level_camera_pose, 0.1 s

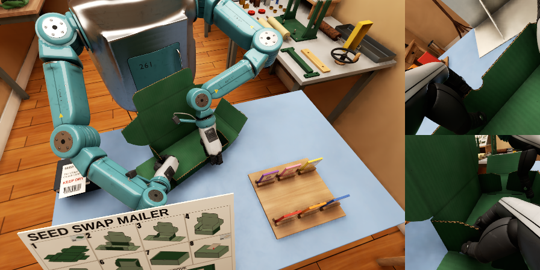R -155 634 329, -49 64 59, 77 0 64, 0, tips 14 40 124, 21 51 126, 4 52 125. L 28 619 332, 0 100 0, -49 0 87, 18, tips 15 -31 124, 18 -65 125, 4 -63 125. Base. Camera 667, 0 82 57, 100 0 0
R461659332451564559577500564000t500500500i500500500m500500500 L507655333500600500451500587018t500500500i500500500m500500500 B500500500

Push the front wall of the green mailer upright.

R461660332450561561577500564000t505525489i498483492m501491496 L507655333500600500451500587024t500503501i503498501m500496501
